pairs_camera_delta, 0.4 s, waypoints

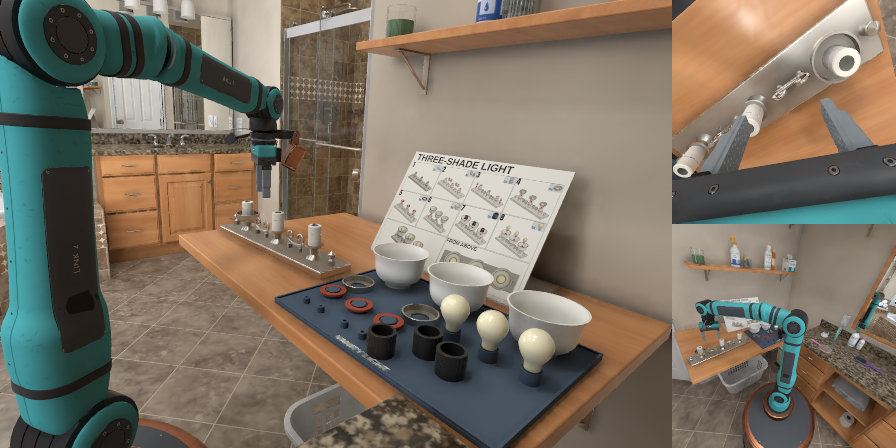R -195 -91 1090, -5 96 26, -34 -26 90, 77. Base. Camera 1156, 5 -96 -26

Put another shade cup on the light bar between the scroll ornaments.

position x=+63 y=+21 z=-72 rotation rx=+1.0 ry=-26.8 rz=-7.2
